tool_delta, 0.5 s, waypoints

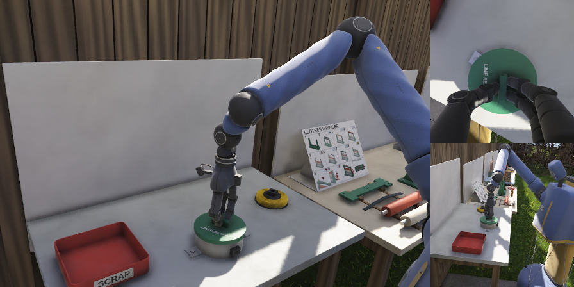R 51 562 885, -1 100 0, 40 0 92, 10, tips 0 -16 176, 15 17 178, -15 16 178. Base. Camera 652, 2 35 94, 100 -6 0

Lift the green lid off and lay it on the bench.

R501501497500500389490t500525487i500481492m500480492 B500500500
